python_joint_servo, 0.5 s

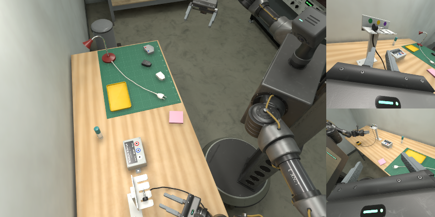R joints 92 36 -53 95 -64 39 -105, 512 -68 405, -14 91 -39, 98 17 4, 110. L joints 82 138 -131 122 34 15 -107, 234 647 164, 98 15 -9, 16 -99 4, 30. Torso joints 709. Camera 141 800 1013, 31 -48 -82, -84 -55 0
right.servo_j([1.611, 0.624, -0.928, 1.661, -1.113, 0.680, -1.836])
right.gripper.move(0.110)
left.servo_j([1.434, 2.414, -2.295, 2.122, 0.598, 0.257, -1.866])
left.gripper.move(0.030)
torso.move(0.709)

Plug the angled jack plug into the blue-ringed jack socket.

right.servo_j([1.608, 0.625, -0.928, 1.664, -1.111, 0.678, -1.837])
left.servo_j([1.474, 2.470, -2.296, 2.033, 0.647, 0.381, -1.844])
torso.move(0.712)
